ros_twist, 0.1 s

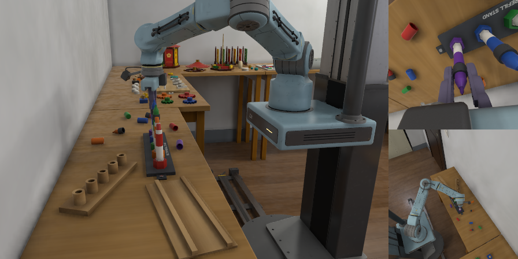R 547 51 117, 0 0 -100, 23 97 -1, 20. Base. Camera 595 1098 361, -16 -94 -30, -99 17 0

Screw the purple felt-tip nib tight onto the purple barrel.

twist: {linear: {x: -0.007, y: 0.011, z: -0.001}, angular: {x: -0.01, y: 0.01, z: -1.85}}
gripper: {position: 0.000}
cmd_vel: {linear: {x: 0.000, y: 0.000}, angular: {z: 0.00}}
